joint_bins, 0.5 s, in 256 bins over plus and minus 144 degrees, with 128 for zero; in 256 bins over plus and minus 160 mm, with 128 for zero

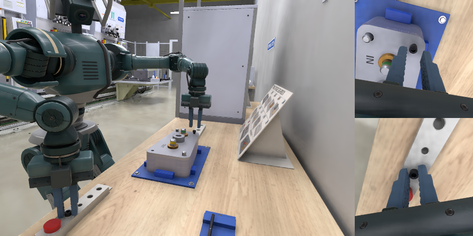R joints 65 89 -85 117 -99 73 -99, 331 -420 34, 0 0 -100, 79 61 0, 15. L joints 93 23 -98 85 -87 83 152, 499 75 113, 0 0 -100, 100 0 0, 22. Torso joints 418. Base. Camera 655 -733 338, -27 93 -24, 96 28 3

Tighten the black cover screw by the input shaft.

129 128 129 129 129 129 128 0 128 128 128 128 128 128 128 50 128 128 128 128
